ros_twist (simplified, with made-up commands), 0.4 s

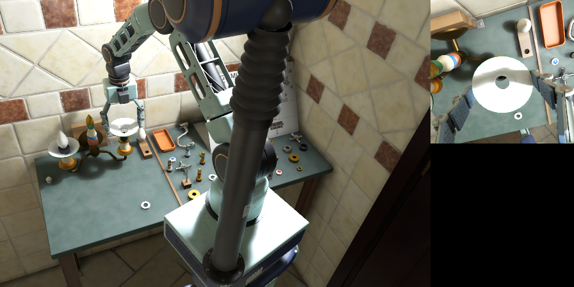R 578 3 188, -1 0 -100, -26 -97 0, 99. Base. Camera -355 473 1049, 53 -52 -67, -64 -76 9

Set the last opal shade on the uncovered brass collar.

twist: {linear: {x: 0.017, y: 0.001, z: -0.017}, angular: {x: 0.00, y: 0.00, z: 0.00}}
gripper: {position: 0.094}
cmd_vel: {linear: {x: 0.000, y: 0.000}, angular: {z: 0.000}}
